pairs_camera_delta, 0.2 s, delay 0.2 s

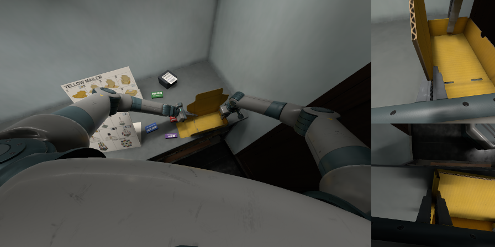R 278 -43 963, -3 34 94, -96 27 -13, 8. L 72 -62 973, 79 8 61, 29 82 -49, 2. Base. Camera 875, 0 -45 -89

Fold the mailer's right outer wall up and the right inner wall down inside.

R: position x=+0 y=+3 z=+4 rotation rx=-0.5 ry=+0.3 rz=+0.4 grip=-8 | L: position x=-2 y=+2 z=+1 rotation rx=-0.1 ry=-0.1 rz=+0.6 grip=+62 | base forward=+0 left=+0 turn_left=+0.0
